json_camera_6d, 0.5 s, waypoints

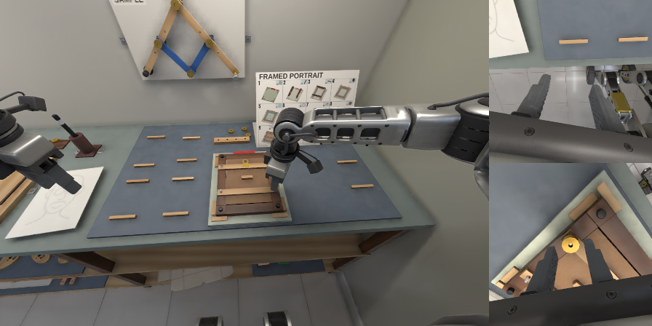R 99 57 540, 1 66 75, -45 67 -59, 36. L -377 44 359, 0 67 75, 98 15 -13, 52. Base. Head -3 48. Camera 526, 0 -67 -74
{"right": {"position": [0.099, 0.057, 0.540], "rotation": [0.895, 0.331, -0.300, -0.447, 0.671, -0.592], "gripper": 0.036}, "left": {"position": [-0.377, 0.044, 0.359], "rotation": [0.199, -0.731, 0.653, 0.980, 0.149, -0.132], "gripper": 0.052}, "base": [0.000, 0.000, 0.000], "head": [-0.060, 0.837]}

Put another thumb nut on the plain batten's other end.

{"right": {"position": [0.100, 0.057, 0.540], "rotation": [0.895, 0.332, -0.298, -0.446, 0.671, -0.592], "gripper": 0.036}, "left": {"position": [-0.376, 0.043, 0.360], "rotation": [0.199, -0.731, 0.653, 0.980, 0.149, -0.132], "gripper": 0.052}, "base": [0.000, 0.000, -0.145], "head": [-0.060, 0.837]}
